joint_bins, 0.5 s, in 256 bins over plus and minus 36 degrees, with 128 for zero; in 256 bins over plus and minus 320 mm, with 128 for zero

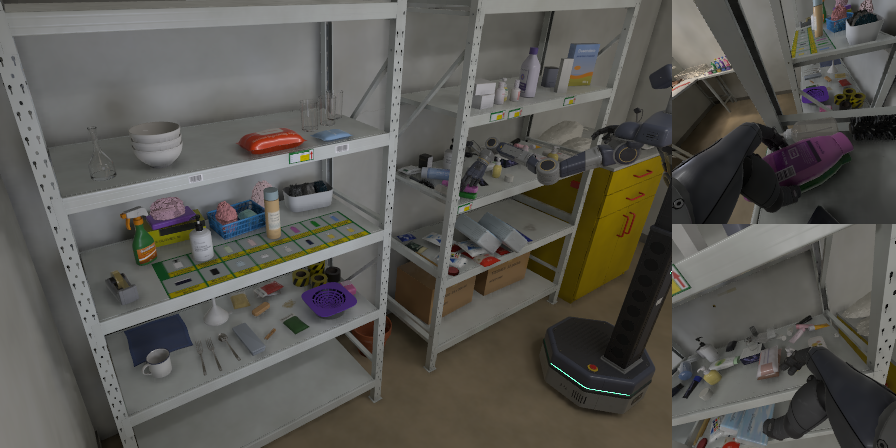R joints 89 37 -55 132 73 -82 55, 407 -213 211, 27 78 -56, 94 -33 -1, 74, tips 15 2 125, 23 92 126, 6 92 126, -10 41 66, -21 40 59. L joints 47 70 -63 47 16 -91 115, 588 576 55, 31 14 -94, 43 -90 1, 51, tips 15 -15 124, 24 -81 126, 6 -81 125, -10 -40 59, -21 -40 54. Torso joints 749. Base. Camera -834 2207 942, 75 -47 -47, -53 -85 0

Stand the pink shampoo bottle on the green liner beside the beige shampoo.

128 128 128 128 128 128 128 129 128 132 128 128 124 128 128 123 128 128 128 128 128 128 128 139 129 134 157 133 116 117 95 128 128 128 128 128 128 128 128 128 128 128 127 128 128 127 128 128 128 128
